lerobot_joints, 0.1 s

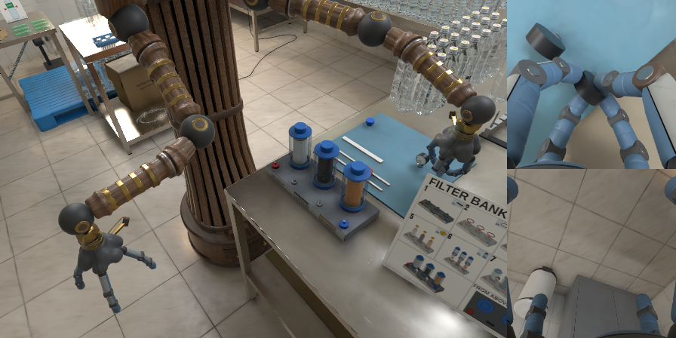R joints -17 58 89 89 -58 -91 -62, 625 -553 -7, 0 0 -100, 99 -17 0, 195, tips 0 -110 179, 109 0 179, 0 109 179, -109 0 179. L joints 39 82 -104 38 88 -85 -79, 803 573 66, -18 13 -97, -16 97 16, 13, tips 0 17 175, 28 0 179, 0 -15 175, -26 1 179. Torso joints 430. Base. Camera 1322 -325 924, -68 26 -69, 43 90 -8
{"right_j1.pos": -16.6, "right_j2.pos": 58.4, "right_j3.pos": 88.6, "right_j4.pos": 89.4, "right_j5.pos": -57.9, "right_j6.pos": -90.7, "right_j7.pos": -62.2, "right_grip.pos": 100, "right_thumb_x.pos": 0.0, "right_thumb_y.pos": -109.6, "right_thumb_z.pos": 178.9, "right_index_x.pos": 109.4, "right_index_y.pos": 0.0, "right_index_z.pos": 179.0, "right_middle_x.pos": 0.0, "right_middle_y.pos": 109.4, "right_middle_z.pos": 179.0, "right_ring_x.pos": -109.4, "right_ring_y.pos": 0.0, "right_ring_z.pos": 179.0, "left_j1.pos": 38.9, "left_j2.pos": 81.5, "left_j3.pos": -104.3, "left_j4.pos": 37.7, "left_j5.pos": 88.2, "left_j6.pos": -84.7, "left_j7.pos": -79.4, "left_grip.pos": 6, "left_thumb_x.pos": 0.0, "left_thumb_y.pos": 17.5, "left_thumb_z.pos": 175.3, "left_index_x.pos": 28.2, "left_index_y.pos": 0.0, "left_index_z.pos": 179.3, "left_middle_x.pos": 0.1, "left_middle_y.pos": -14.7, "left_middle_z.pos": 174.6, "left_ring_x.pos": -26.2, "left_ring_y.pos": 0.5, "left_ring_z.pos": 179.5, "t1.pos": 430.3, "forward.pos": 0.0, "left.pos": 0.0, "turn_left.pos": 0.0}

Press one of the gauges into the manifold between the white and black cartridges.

{"right_j1.pos": -16.6, "right_j2.pos": 58.4, "right_j3.pos": 88.7, "right_j4.pos": 89.4, "right_j5.pos": -57.8, "right_j6.pos": -90.7, "right_j7.pos": -62.3, "right_grip.pos": 100, "right_thumb_x.pos": 0.0, "right_thumb_y.pos": -109.6, "right_thumb_z.pos": 178.9, "right_index_x.pos": 109.4, "right_index_y.pos": 0.0, "right_index_z.pos": 179.0, "right_middle_x.pos": 0.0, "right_middle_y.pos": 109.4, "right_middle_z.pos": 179.0, "right_ring_x.pos": -109.4, "right_ring_y.pos": 0.0, "right_ring_z.pos": 179.0, "left_j1.pos": 40.9, "left_j2.pos": 85.2, "left_j3.pos": -106.3, "left_j4.pos": 43.2, "left_j5.pos": 91.3, "left_j6.pos": -85.9, "left_j7.pos": -76.7, "left_grip.pos": 0, "left_thumb_x.pos": 0.0, "left_thumb_y.pos": 5.2, "left_thumb_z.pos": 167.5, "left_index_x.pos": -4.1, "left_index_y.pos": -0.1, "left_index_z.pos": 160.7, "left_middle_x.pos": 0.1, "left_middle_y.pos": 2.3, "left_middle_z.pos": 163.5, "left_ring_x.pos": 5.6, "left_ring_y.pos": 0.1, "left_ring_z.pos": 160.6, "t1.pos": 430.5, "forward.pos": 0.0, "left.pos": 0.0, "turn_left.pos": 0.0}
